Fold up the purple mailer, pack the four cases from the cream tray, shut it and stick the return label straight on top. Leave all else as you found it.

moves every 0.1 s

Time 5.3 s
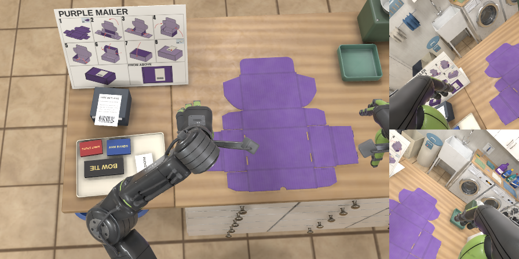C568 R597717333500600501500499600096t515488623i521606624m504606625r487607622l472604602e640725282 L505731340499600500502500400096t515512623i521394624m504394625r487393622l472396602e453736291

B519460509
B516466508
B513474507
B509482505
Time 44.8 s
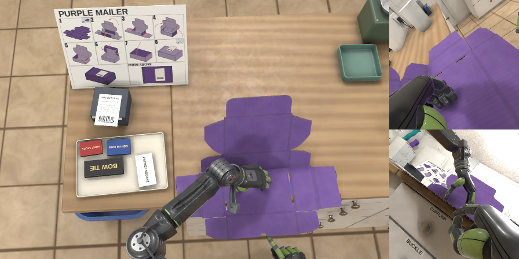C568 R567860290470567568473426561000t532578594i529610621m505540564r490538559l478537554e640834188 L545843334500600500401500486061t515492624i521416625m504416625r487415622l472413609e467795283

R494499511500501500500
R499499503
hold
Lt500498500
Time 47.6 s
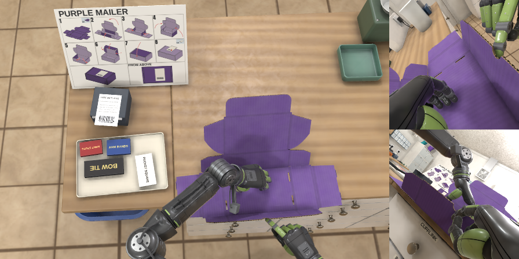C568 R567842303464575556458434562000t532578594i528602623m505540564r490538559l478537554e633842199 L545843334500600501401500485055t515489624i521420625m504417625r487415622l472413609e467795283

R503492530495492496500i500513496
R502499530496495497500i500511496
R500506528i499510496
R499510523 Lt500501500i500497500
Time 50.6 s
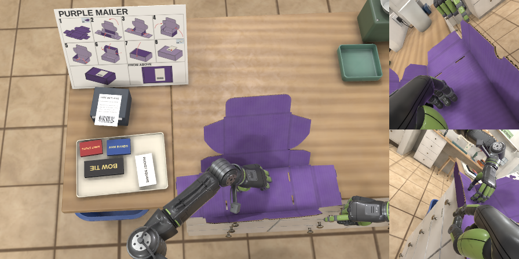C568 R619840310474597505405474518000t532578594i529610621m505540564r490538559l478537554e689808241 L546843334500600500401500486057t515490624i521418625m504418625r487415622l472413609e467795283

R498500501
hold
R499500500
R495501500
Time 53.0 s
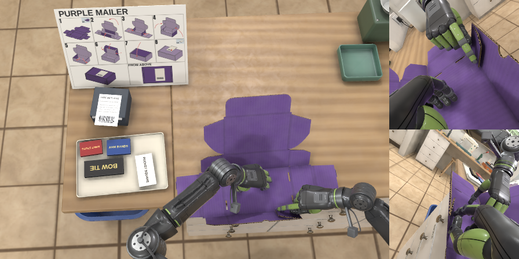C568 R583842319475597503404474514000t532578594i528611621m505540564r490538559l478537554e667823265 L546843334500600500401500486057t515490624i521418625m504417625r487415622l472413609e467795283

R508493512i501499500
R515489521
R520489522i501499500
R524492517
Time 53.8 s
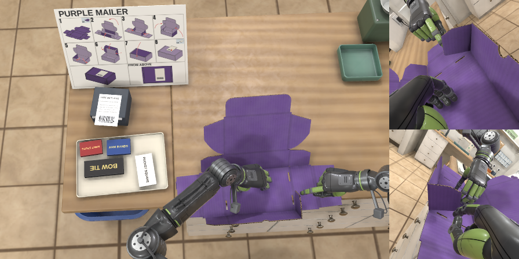C568 R603838333475597504404474514000t532578594i529610621m505540564r490538559l478537554e671817267 L546843334500600500401500486057t515490624i521418625m504417625r487415622l472413609e467795283

R530501535
R528504540500502500500
R524505542501503499500
R519505537
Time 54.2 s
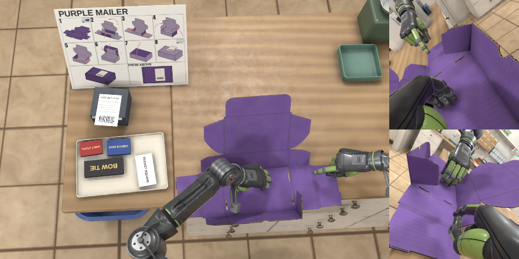C568 R615840350474597504405474517000t532578594i528610621m505540564r490538559l478537554e668814275 L546843335500600500401500486057t515490624i521418625m504417625r487415622l472413609e467795283

R509502521
hold
hold
R500499499500501500500
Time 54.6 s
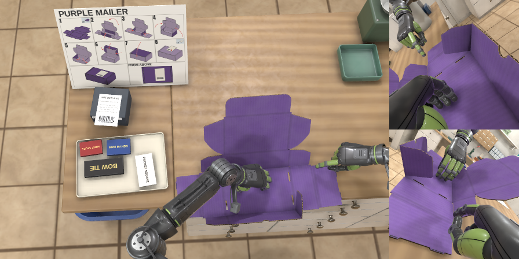C568 R617841353475597504405474517000t532578594i528610621m505540564r490538559l478537554e665812279 L546843335500600500401500486057t515490624i521418625m504417625r487415622l472413609e467795283

R500500505
R499501524
R495502538
R484503535501499499500
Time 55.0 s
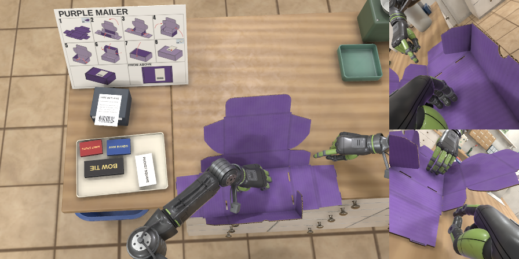C568 R616842364474597504405474517000t532578594i528610621m505540564r490538559l478537554e659809286 L546843335500600500401500486057t515490624i521418625m504417625r487415622l472413609e467795283

R475503520501498499500
R471502502501498499500
R475500486500498500500
R490496475
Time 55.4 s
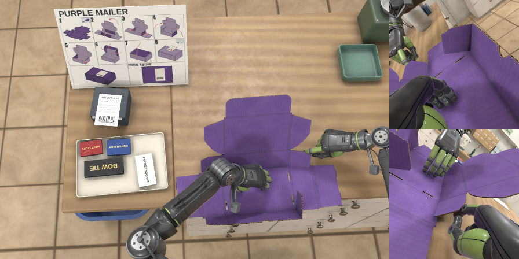C568 R605843364474597503404474514000t532578594i528610621m505540564r490538559l478537554e652809290 L546843335500600500401500486057t515490624i521417625m504417625r487415622l472413609e467795283

R502493471i501500500e524510479
R499490470
R491489473
R481489478500499500500
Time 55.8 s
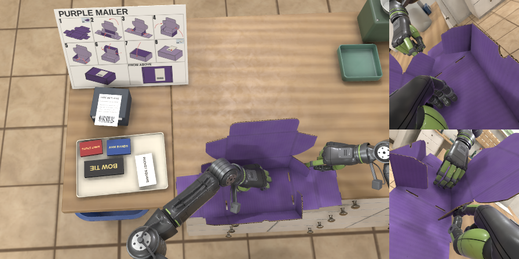C568 R604838352475597504404474515000t532578594i528609622m505540564r490538559l478537554e661813281 L546843335500600500401500486057t515490624i521418625m504417625r487415622l472413609e467795283

R475491483i502501500
R470494489
R468499495
R469503502i501502499
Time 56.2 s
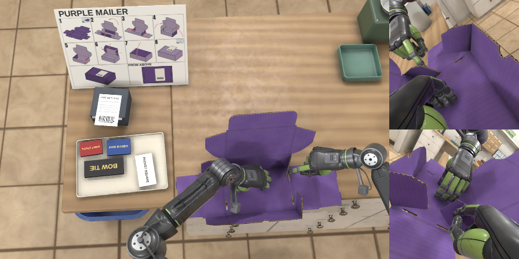C568 R591837348474597504404474514000t532578594i530609622m505540564r490538559l478537554e659815281 L546843335500600500401500486057t515490624i521418625m504417625r487415622l472413609e467795283

R473506507
R480507510i500502499
R485508511
R488509512
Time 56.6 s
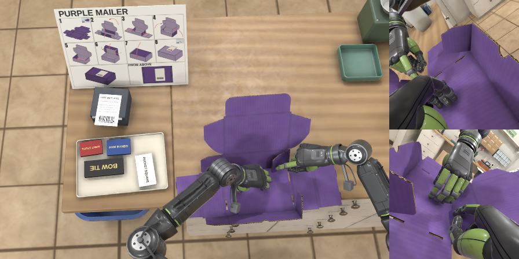C568 R583840353474597503404474514000t532578594i530610621m505540564r490538559l478537554e651816285 L546843335500600500401500486057t515490624i521417625m504417625r487415622l472413609e467795283

R490508511i499501500
R494504506
R500499499
R508493491i499500500
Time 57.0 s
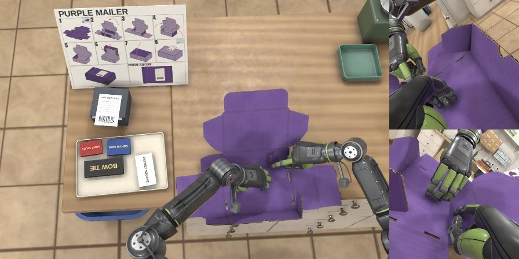C568 R581841355474597504404474514000t532578594i529611621m505540564r490538559l478537554e648815287 L546843335500600500401500486057t515490624i521417625m504417625r487415622l472413609e467795283

R515489486
R518488485
R520489487i499499500 L498510498
R522493491i500499500
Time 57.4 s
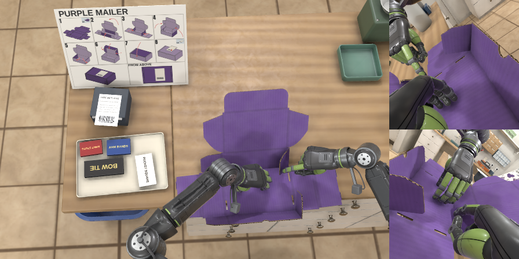C568 R590837349474597504404474514000t532578594i528610621m505540564r490538559l478537554e656816283 L546843335500600500401500486057t515490624i521417625m504417625r487415622l472413609e467795283

R524495496
R525498501
R522500504
R512501502
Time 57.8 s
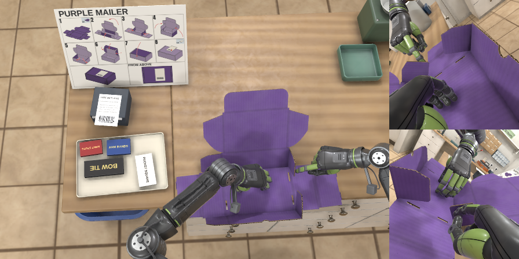C568 R600837349474597504404474514000t532578594i529610621m505540564r490538559l478537554e661814280 L546843335500600500401500486057t515490624i521417625m504417625r487415622l472413609e467795283

hold
hold
R499499500
hold
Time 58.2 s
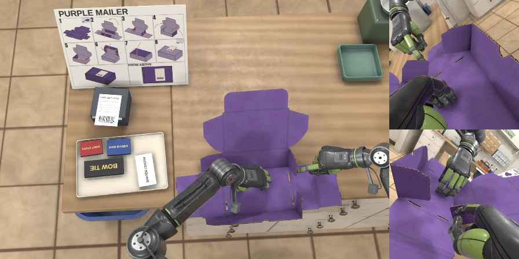C568 R600837349474597504404474514000t532578594i529610621m505540564r490538559l478537554e661814280 L546843335500600500401500486057t515490624i521417625m504417625r487415622l472413609e467795283

R502494498500500498500 L497504497
R512478493499499494500 L496484492
R517462489499497491500 L494462489e488481498
R509456486499497489500 L494446491t500501500m500499500
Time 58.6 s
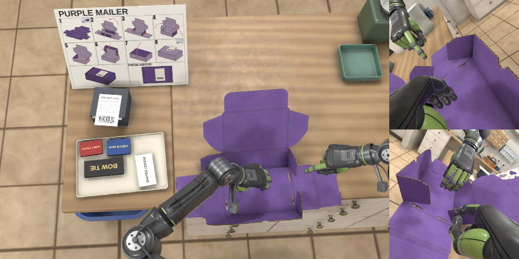C568 R605826346483599502402483512000t532578594i529610621m505540564r490538559l478537554e665810281 L544833332500600500401500486059t515490624i521416625m504416625r487415622l472413609e464791283

R495458485499497488500 L490448490500499499500
R480460487499497488500 L480461487500497498500
R473466491499497489500 L468476482501495496500t500501500
R481480495499498493500 L458488476502493494500
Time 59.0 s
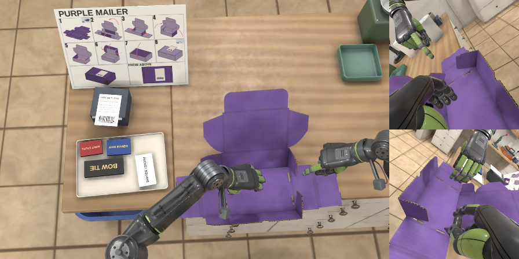C568 R598811342499600500400499508000t532578594i529610621m505540564r490538559l478537554e661800290 L534818326504600502402504480060t515490624i521416625m504415625r487415622l472413609e455785277

L453495472502492492500
R499499498 L453497470502492492500
L455498471502492493500e468488440
L455498471501492493500
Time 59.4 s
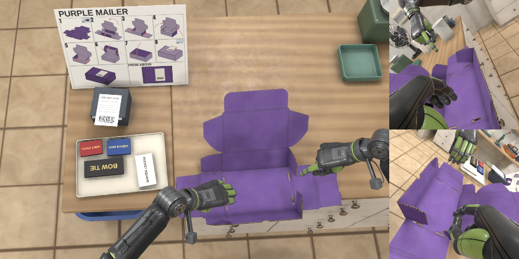C568 R597811341500600500400500508000t532578594i529610621m505540564r490538559l478537554e660799291 L514817314515599506406516469060t515491624i521416625m504415625r487415622l472413609e438782252

L459499475501493494500
L477499486501496497500
L493499496
L501499500499500500500
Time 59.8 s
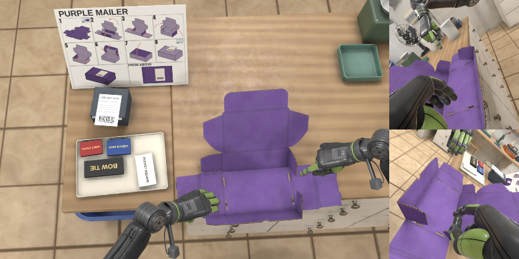C568 R597811341500600500400500508000t532578594i529610621m505540564r490538559l478537554e660799291 L505817309519598508409521464060t515491624i521416625m504415625r487415622l472413609e433777237

hold
hold
hold
R502498497 L501499498
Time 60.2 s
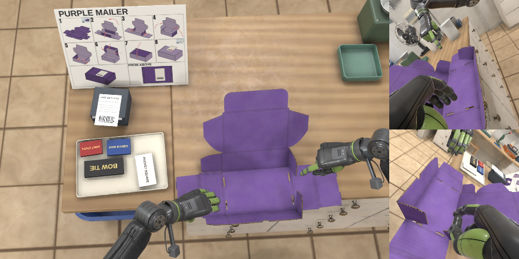C568 R597811341500600500400500508000t532578594i529610621m505540564r490538559l478537554e660799291 L505817309519598508409521464060t515491624i521416625m504415625r487415622l472413609e433777237

R502498497 L502499498
hold
R501499498
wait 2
Lt502499501i500498500
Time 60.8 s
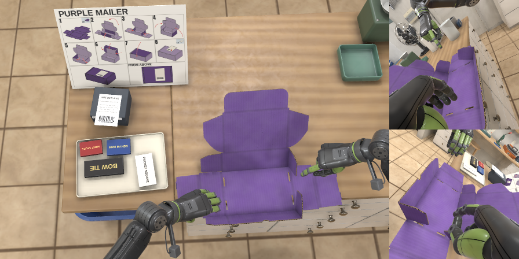C568 R597810341500600500400500508000t532578594i529610621m505540564r490538559l478537554e660799291 L506817309519598507409521464060t515491624i521416625m504415625r487415622l472413609e433777237

Lt523489501i501485498m500492501r500498500
Lt548464491i503468492m500474501r499485500l498495498
Lt554440473i505453481m500453493r497462493l495487494
Lt530427457i505459477m500447482r496454485l490473485
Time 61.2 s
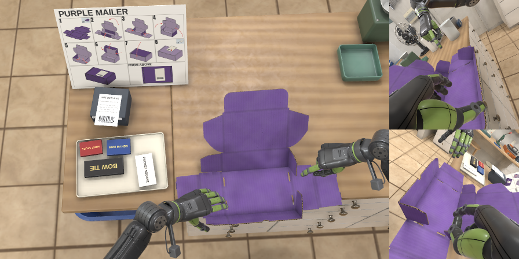C568 R597810341500600500400500508000t532578594i529610621m505540564r490538559l478537554e660799291 L506817309519598507409521464057t570449611i524376614m504379624r485389620l469405606e433777237

Lt496436457i503473481m500462481r497463482l490473482
Lt484461473i501488489r498481487l493478481
Lt492486489m501496496
Lt495499502i501505505m501517511r500504503l499495495
